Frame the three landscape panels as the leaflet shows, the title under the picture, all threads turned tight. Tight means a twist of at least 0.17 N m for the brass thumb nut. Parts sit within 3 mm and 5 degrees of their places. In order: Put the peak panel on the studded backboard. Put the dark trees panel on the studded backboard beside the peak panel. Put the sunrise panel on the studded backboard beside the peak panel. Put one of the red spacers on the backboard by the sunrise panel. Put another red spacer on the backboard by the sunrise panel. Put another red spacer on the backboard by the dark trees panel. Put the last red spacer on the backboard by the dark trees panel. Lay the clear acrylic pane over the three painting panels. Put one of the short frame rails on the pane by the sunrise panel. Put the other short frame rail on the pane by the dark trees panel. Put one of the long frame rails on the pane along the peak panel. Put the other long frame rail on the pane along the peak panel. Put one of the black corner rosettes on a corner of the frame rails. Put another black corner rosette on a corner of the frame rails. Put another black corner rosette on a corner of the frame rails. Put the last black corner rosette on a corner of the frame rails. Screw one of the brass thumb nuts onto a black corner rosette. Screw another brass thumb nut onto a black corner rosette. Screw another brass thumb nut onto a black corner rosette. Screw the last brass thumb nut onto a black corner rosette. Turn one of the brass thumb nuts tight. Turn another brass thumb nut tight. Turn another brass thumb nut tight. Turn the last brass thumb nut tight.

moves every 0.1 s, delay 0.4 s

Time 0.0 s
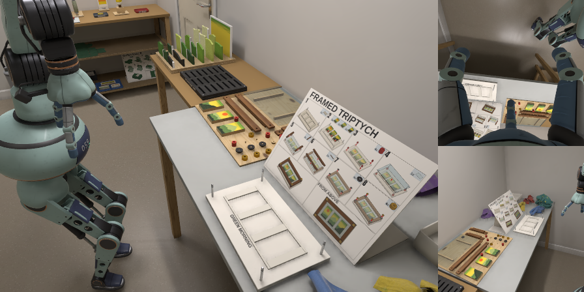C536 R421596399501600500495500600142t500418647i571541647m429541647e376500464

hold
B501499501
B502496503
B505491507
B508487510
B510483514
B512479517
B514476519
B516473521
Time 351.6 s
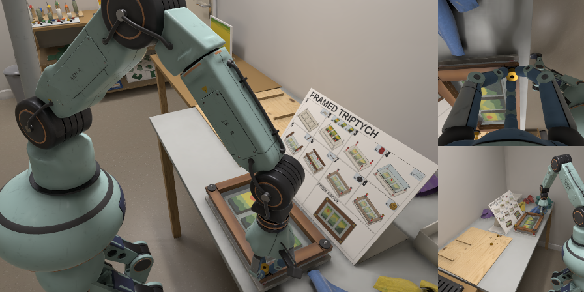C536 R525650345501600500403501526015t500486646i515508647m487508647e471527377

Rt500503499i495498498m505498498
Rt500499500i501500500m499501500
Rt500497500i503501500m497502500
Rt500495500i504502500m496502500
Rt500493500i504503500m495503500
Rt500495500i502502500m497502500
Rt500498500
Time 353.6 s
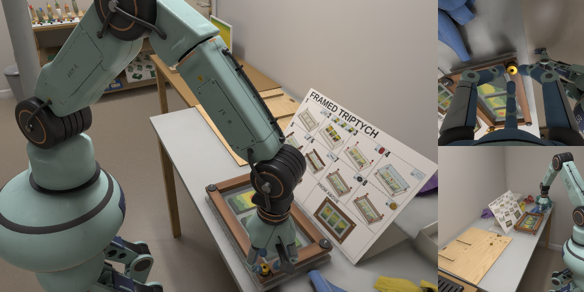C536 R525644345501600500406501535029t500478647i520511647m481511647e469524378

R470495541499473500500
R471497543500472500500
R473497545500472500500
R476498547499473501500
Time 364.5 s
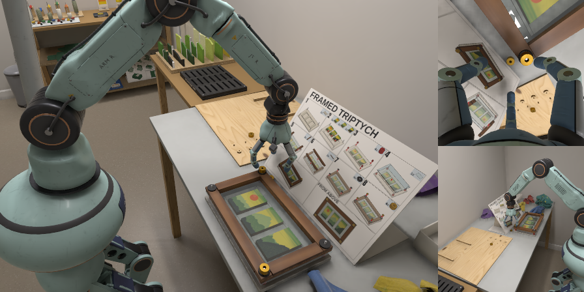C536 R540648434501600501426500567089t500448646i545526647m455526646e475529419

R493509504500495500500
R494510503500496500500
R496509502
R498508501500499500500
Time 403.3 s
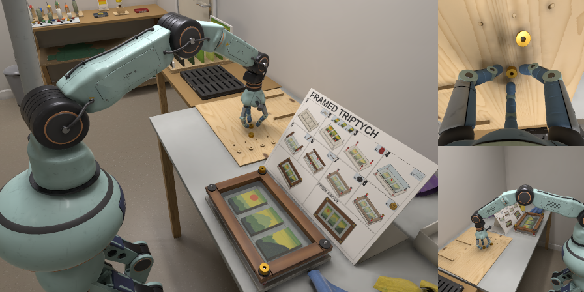C536 R531661511500600500405500531034t500475647i522513647m478512647e473560459

hold
Rt500505500i496498500m504498500
hold
Rt500505500i496498500m504498500
Rt500505500i496497500m504498500
Rt500505500i496497500m504498500
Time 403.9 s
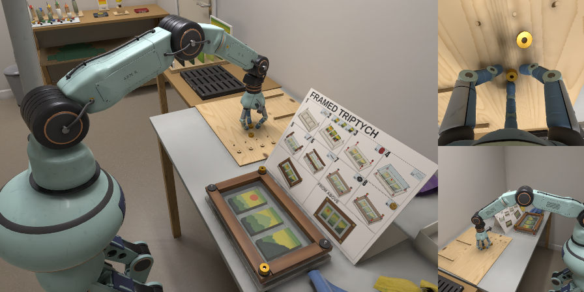C536 R531662511500600500405500531034t500475647i522512647m478512646e474561459

Rt500505500i496497500m504498500
Rt500505500i495498500m504497500
Rt500502499i496498499m503498499
Rt500507496i490495495m509495495
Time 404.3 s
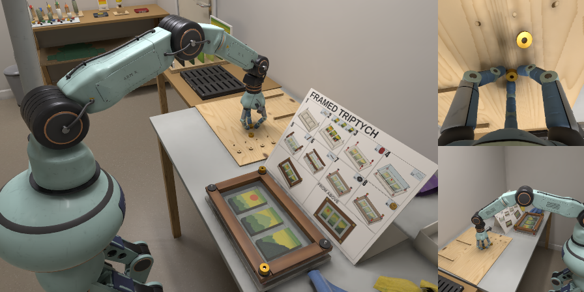C536 R531662511500600500405500531024t500481647i518510647m482510647e474561459

Rt500511494i485491491m515491491
R500498500t500513493i484491490m517491490
R500493500t500512494
R500491500m516491491
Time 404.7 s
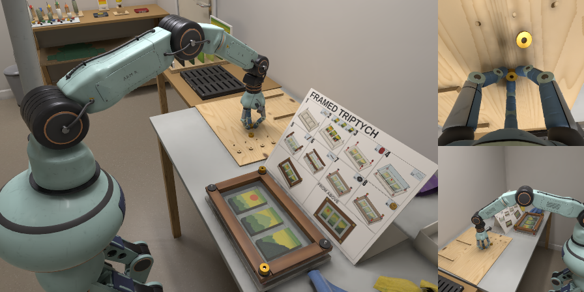C536 R531662511500600500405500531018t500485647i515509648m484509647e474561459

R500492500
R500495500
R500497501
hold
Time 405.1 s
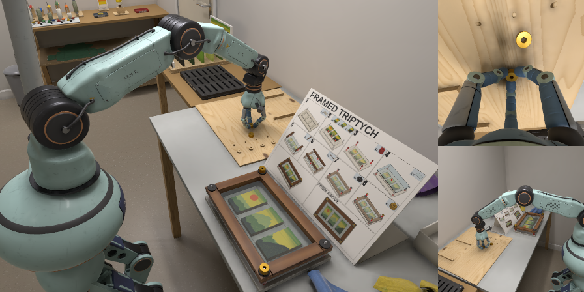C536 R531661511500600500405500531015t500486646i514507646m485508646e474560459

hold
hold
R498489493
R494478484501499500500
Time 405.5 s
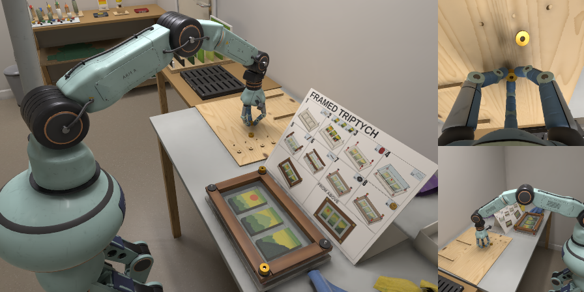C536 R531659511500600500405500531015t500486646i514507646m485508646e473559459

R490475471
R486478460500499500500
R483482455
R482486453499499500500i485493492
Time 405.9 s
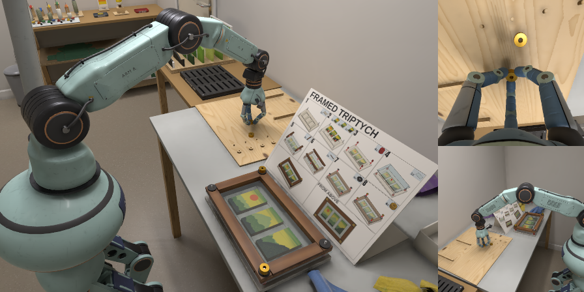C536 R531655509500600500405500531015t500486646i514507646m485508646e473557458

R482490452
R482491451500499501500
R483492452500499501500
R483493452499499500500
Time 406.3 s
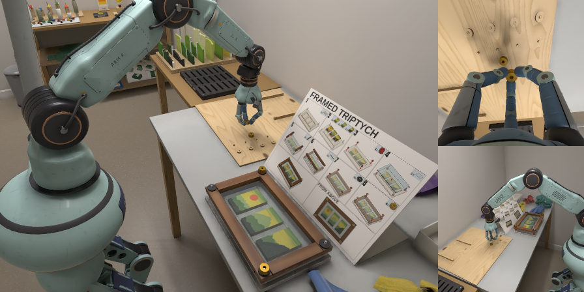C536 R524647492501600501405500530015t500486646i514507646m485508646e468538448

R482495452499499500500
R482496452
R483497452499499501500
R483497452
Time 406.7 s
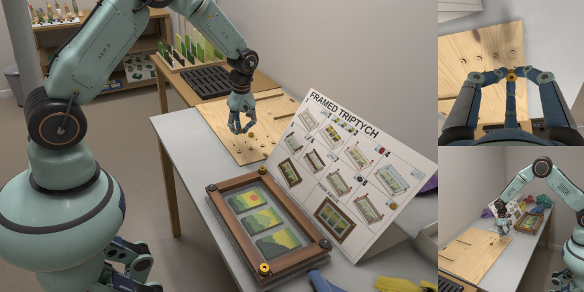C536 R516643470501600501404500529015t500486646i514508646m485508646e463524436

R482498452500499500500
R482498452500498500500
R482499451
R482500451
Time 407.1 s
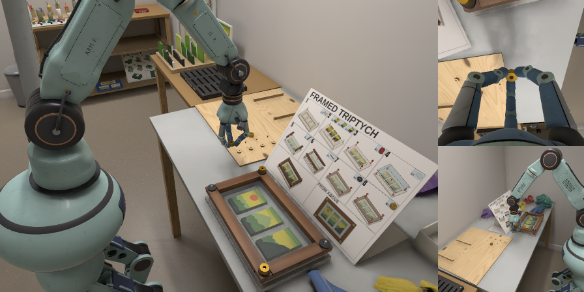C536 R508642449501600501404500527015t500486646i514508646m485508646e457515426

R484501456499499500500
R485502460
R489502471m517491490
R493503481
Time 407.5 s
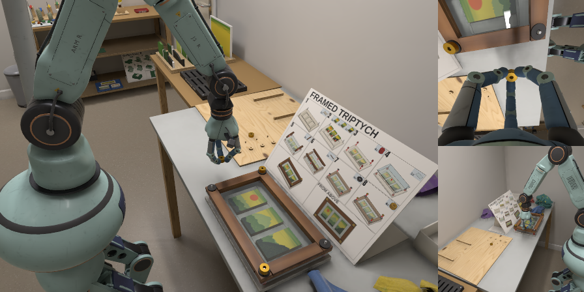C536 R500641427501600501403501525015t500486646i514508646m485508646e451509416

R497502490
R499501497
hold
R500500500
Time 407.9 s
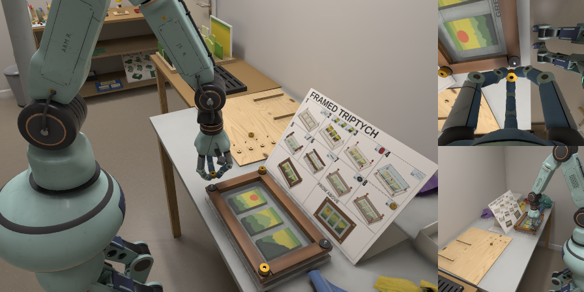C536 R494642412501600501403501524015t500486646i514508646m485508646e448506410

hold
hold
R500506500
R500511501500500501500
R501512501
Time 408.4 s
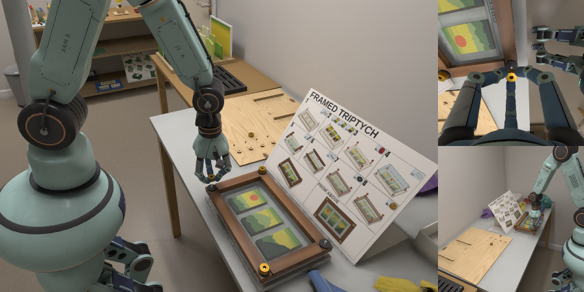C536 R494643410501600501403501524015t500486646i514508646m485508646e448506409

R501510500
R500507500
R500505500
R500504500
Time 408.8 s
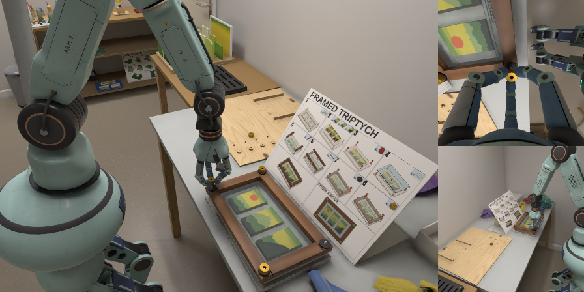C536 R494646410500600500403500524015t500486646i514508646m485508646e451507409

R500503500500503500500
R500502500500523500500
R499501500499544500500
R499501499499552500500
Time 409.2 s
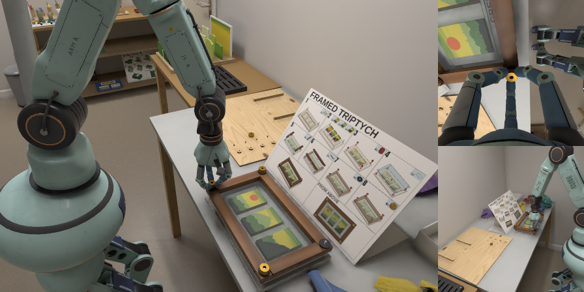C536 R494649410500600500403500524015t500486646i514508646m485508646e454509410

R499501499500555500500
R499501500500555500500
R499501500500556500500
R499501500500555500500
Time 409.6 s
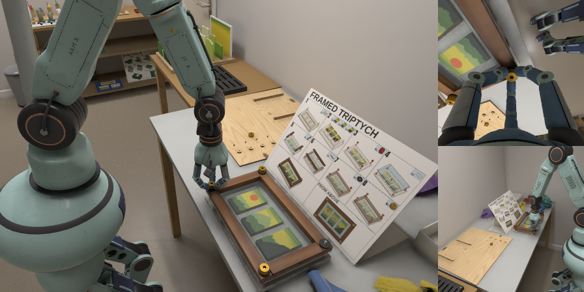C536 R494649410500600500423500563015t500486646i514507646m486509646e454510410

R499501501500554500500t499511495i484494492
R499501501500554500500
R499501501500555500500
R499501501500556500500
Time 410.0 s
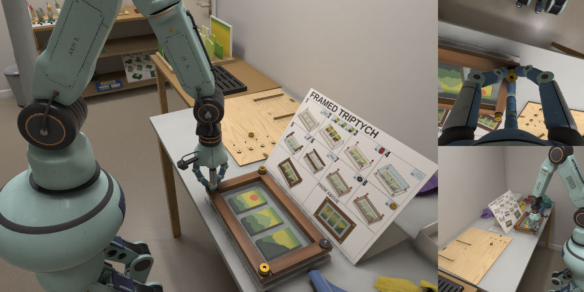C536 R494649410500600500496500600015t500486646i514507646m486509646e454509410

R499501501500555500500
R500501501500555500500
R500500501500554500500
R500500501500555500500
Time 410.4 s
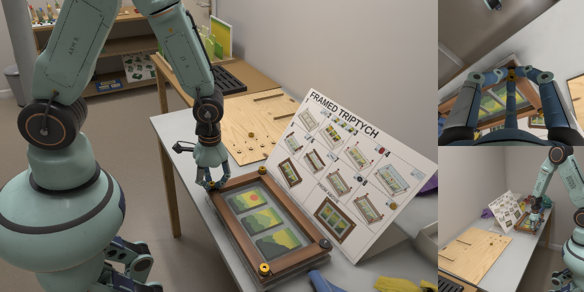C536 R493649411500600500570500571015t500486646i514507646m486509646e454509410

R500501501500555500500
R501501501500555500500
R501500501500554500500
R501500501500555500500
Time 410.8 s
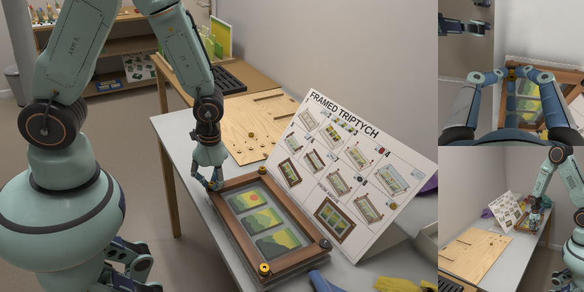C536 R493649411500600500600500496015t500486646i514508646m485509646e454509410

R501501501500556500500
R501501500500556499500
R501500500500555499500
R501500500500554500500
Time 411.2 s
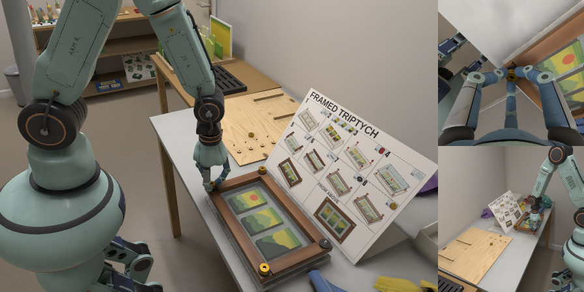C536 R493649411500600500564500423015t500486646i514508646m485509646e454509410

R501501499500555500500
R501500499500555500500
R501500499500555500500
R500501499500555500500
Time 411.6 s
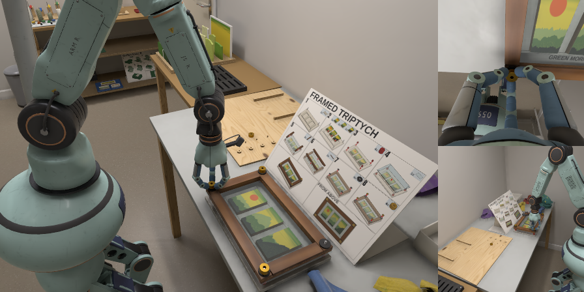C536 R494649411500600500486500401015t500487646i514508646m485509646e454509410

R500500499500550500500
R500500500500531500500
R500500500500511500500
Rt499510495i484494492m517489490
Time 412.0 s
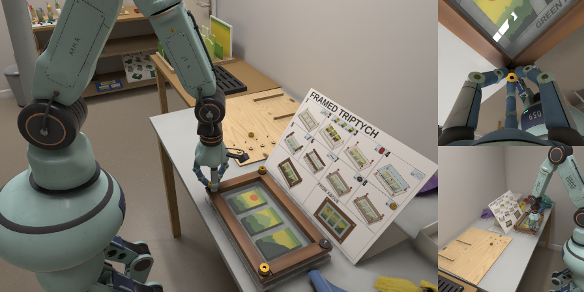C536 R494649411500600500417500444015t500487646i514508646m485509646e455510410

hold
Rt499508496i488496494m512492493
R500501500500499500500t500503499i496498498m504497498
R500501500500498500500t500499500i501500500m499501500
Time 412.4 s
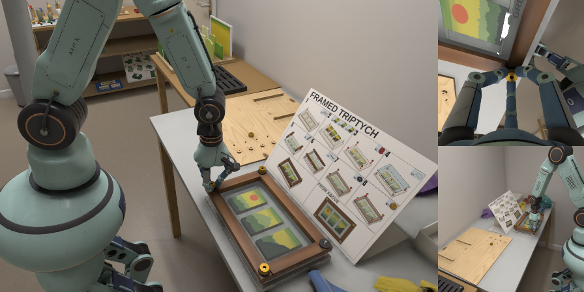C536 R494649411500600501402500480015t500486646i514508646m485509646e455510410

Rt500497500i503501500m498502500
R500500500500496500500t500495500i504502500m496503500
R500500501500478500500m497502500
R500500501500458500500t500496500m499501500
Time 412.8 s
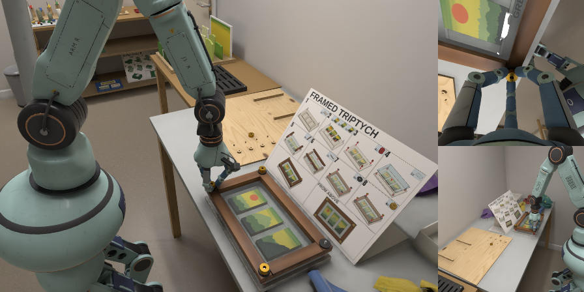C536 R494649411500600501402500479017t500486646i514508646m484509646e455510410

R499500501500448500500t500497500
R499500501500446500500m500499500
R499500501500446500500
R499500501500446500500
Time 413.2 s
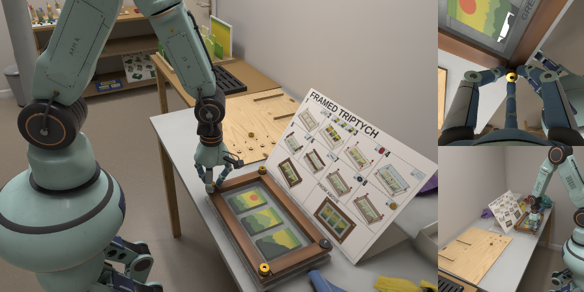C536 R494649411500600500410500456026t500481646i518510646m481512646e455510410

R499500500500446500500
R499500500500446500500
R499500500500446500500
R499500499500445500500
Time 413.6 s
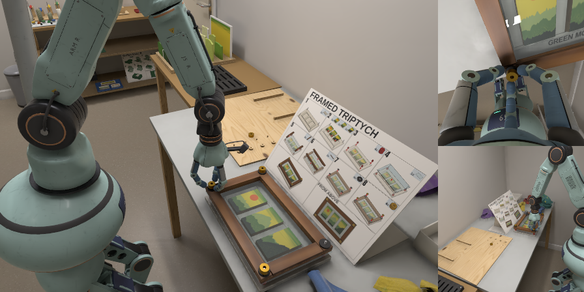C536 R494649411500600500471500404027t500478646i519510646m481511646e455510410

R500500499500445500500
R500500499500446501500
R500500499500446501500
R500500499501445500500
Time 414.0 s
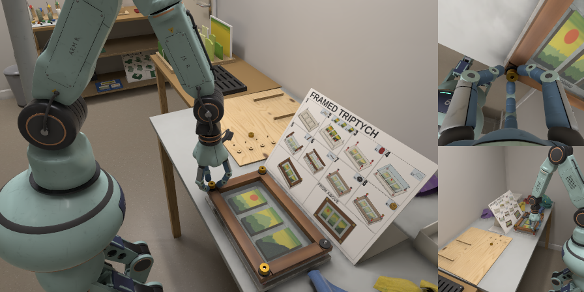C536 R493649411500600500551500414027t500478646i519511646m481511646e454509410

R500500499501445500500
R500500499500445500500
R500500500500445500500
R500500500500446500500
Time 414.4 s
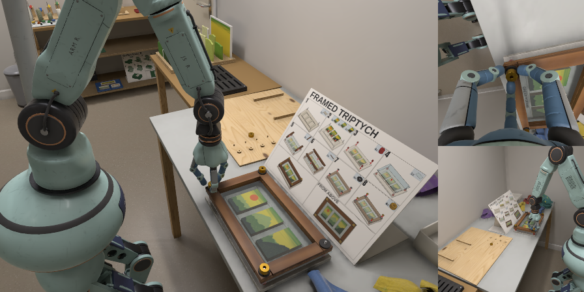C536 R493649411500600500598500480027t500478646i519511646m481511646e454509410

R500500499500446500500
R501500499500445500500
R501500500500444500500
R501500500500445500500
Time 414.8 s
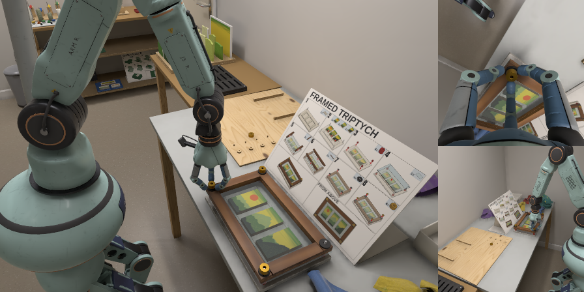C536 R493649411500600501581500559027t500478646i519511646m481511646e454509410

R501500500500445500500
R501500500500446500500
R501500501500445500500
R501500501500445500500
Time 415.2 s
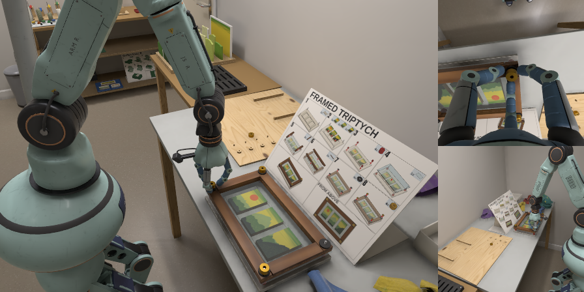C536 R494649410500600500511500599027t500478646i519511646m481511646e454509410

R500500501500446500500
R500500500500449500500
R500500500500468500500
hold
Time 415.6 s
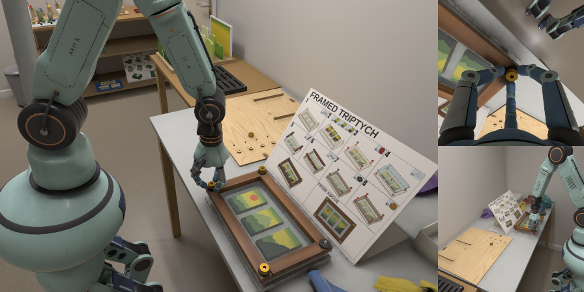C536 R494649411500600500434500575027t500478646i519511646m481511646e455510410

hold
hold
Rt500505500i496498500m504498500
R500500500500502500500
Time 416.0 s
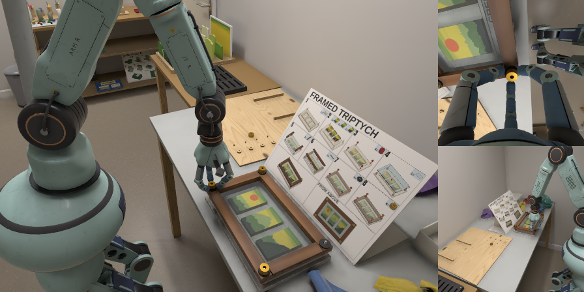C536 R494649411500600500403500526027t500478646i519511646m481511646e455510410

Rt500505500i496498500m504498500
Rt500505500i496498500m504498500
Rt500505500i500500499m504498500
R500500500500503500500t500502499i496498498m504498498
R500500500500522500500t500506496i489494494m510494494
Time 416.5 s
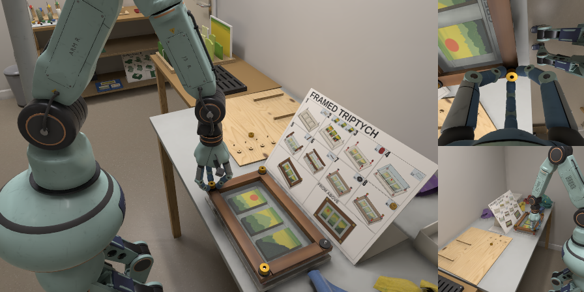C536 R494649411500600500404500527020t500483646i516509647m484509646e455510410

R500500499500542500500t500508495i487492493m511493493
R500500499500552500500t500509495i486493493
R499500499500554500500t500510495i485493492m512492493
R499499499500555500500t500511494i484492491m514492492
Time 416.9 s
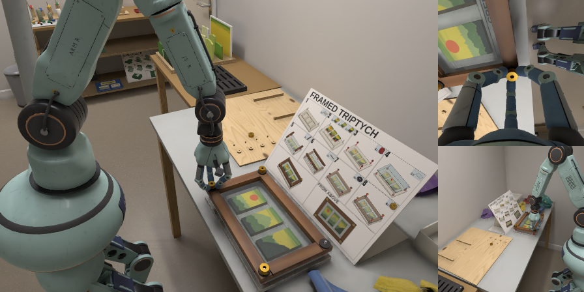C536 R494649411500600500406500533018t500485647i516509647m486509647e455510410

R499499500500555500500i483491491m515491491
R499500500500555500500
R499499500500555500500
R499499500499555500500
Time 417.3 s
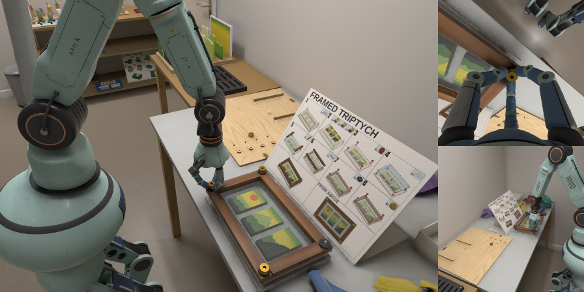C536 R494649410500600500456500590016t500485646i515508646m486508646e455510410

R499499501499555500500
R499499501500554500500
R499500501500554500500
R499499501500556500500
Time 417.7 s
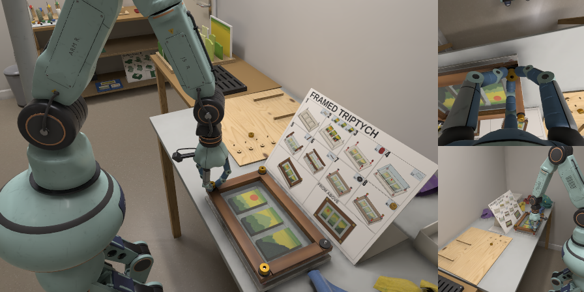C536 R494649410500600500538500593016t500485646i514508646m486508646e455510410

R499499501500555500500
R500500501500555500500
R500499501500554500500
R500499501500554500500
